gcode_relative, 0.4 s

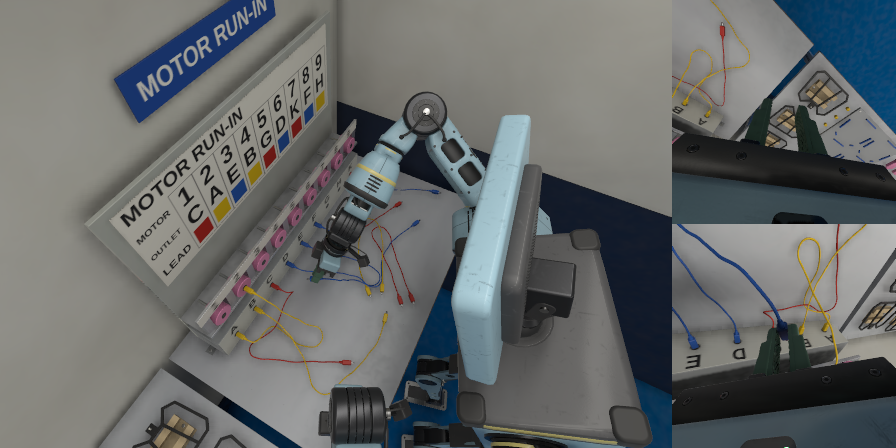R 491 -172 983, 37 27 -89, -8 96 25, 12. L 362 204 1144, 10 2 -100, -15 99 0, 30. Base. Camera 355 273 1910, 10 -56 -83, -99 -17 -1

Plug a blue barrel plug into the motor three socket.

T1 G91 G1 X70.8 Y3.6 Z18.1 A2.4 B-5.7 C-21.4 S0.0
